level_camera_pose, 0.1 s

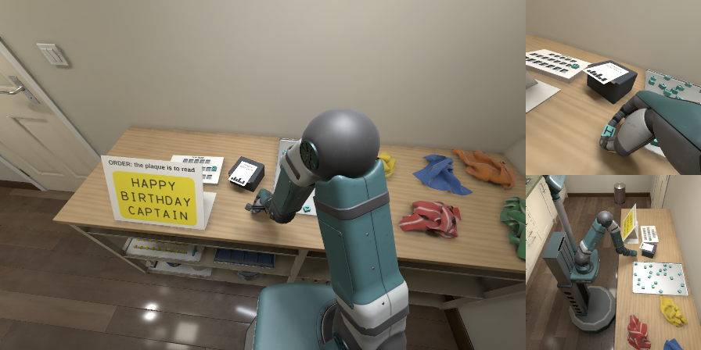R -33 716 426, -46 89 2, 15 5 99, 10, tips 15 29 124, 15 64 125, 7 44 72. Base. Camera 747, 0 77 64, 100 0 0
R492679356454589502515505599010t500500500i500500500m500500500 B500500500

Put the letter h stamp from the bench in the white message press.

R490672358454589501514506599000t501509497i502489497m500500497
